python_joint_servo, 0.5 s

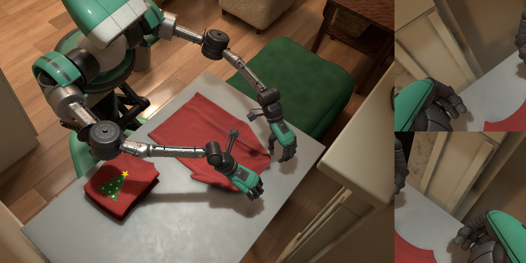R joints 108 17 -97 56 71 -42 46, 780 -30 835, 14 19 -97, 98 11 16, 27, tips 15 26 124, 21 68 125, 4 68 125, -12 69 122, -27 70 109. L joints 95 26 -70 54 70 -48 16, 792 134 837, 13 -20 -97, -96 22 -17, 28, tips 15 -26 124, 21 -68 125, 4 -68 125, -12 -68 122, -28 -70 109. Torso joints 127. Base. Camera 912 -602 1952, -30 47 -83, 80 60 5
right.servo_j([1.883, 0.289, -1.697, 0.973, 1.246, -0.737, 0.808])
right.gripper.move(0.027)
right.move_thumb(0.015, 0.026, 0.124)
right.move_index(0.021, 0.068, 0.125)
right.move_middle(0.004, 0.068, 0.125)
right.move_ring(-0.012, 0.069, 0.122)
right.move_little(-0.027, 0.070, 0.109)
left.servo_j([1.656, 0.458, -1.221, 0.949, 1.227, -0.833, 0.279])
left.gripper.move(0.028)
left.move_thumb(0.015, -0.026, 0.124)
left.move_index(0.021, -0.068, 0.125)
left.move_middle(0.004, -0.068, 0.125)
left.move_ring(-0.012, -0.068, 0.122)
left.move_little(-0.028, -0.070, 0.109)
torso.move(0.127)
base.move(0.000, 0.000, 0.000)

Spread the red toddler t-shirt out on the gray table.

right.servo_j([1.961, 0.365, -1.657, 1.098, 1.284, -0.827, 0.715])
right.gripper.move(0.028)
right.move_index(0.021, 0.067, 0.125)
right.move_ring(-0.013, 0.068, 0.122)
left.servo_j([1.725, 0.534, -1.221, 1.066, 1.278, -0.920, 0.221])
left.move_thumb(0.015, -0.025, 0.124)
left.move_ring(-0.013, -0.068, 0.122)
